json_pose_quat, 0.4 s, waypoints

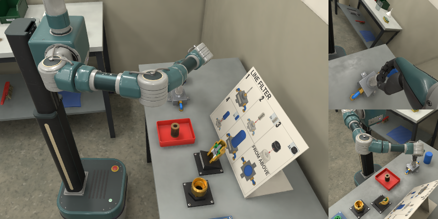R 506 87 118, 0 -1 -100, -56 83 0, 21, tips 16 30 124, 24 67 125, 6 66 125, -10 43 56, -22 42 51. Base. Camera 425 -958 968, 1 71 -70, 100 0 1
{"arm": {"position": [0.506, 0.087, 0.118], "rotation": [0.001, 0.292, -0.957, 0.003], "gripper": 0.021, "thumb": [0.016, 0.030, 0.124], "index": [0.024, 0.067, 0.125], "middle": [0.006, 0.066, 0.125], "ring": [-0.010, 0.043, 0.056], "little": [-0.022, 0.042, 0.051]}, "base": [0.000, 0.000, 0.000]}

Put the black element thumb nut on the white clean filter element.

{"arm": {"position": [0.506, 0.088, 0.119], "rotation": [0.000, 0.228, -0.974, -0.002], "gripper": 0.007, "thumb": [0.016, 0.033, 0.123], "index": [0.023, 0.065, 0.125], "middle": [0.006, 0.064, 0.124], "ring": [-0.010, 0.044, 0.055], "little": [-0.021, 0.041, 0.051]}}
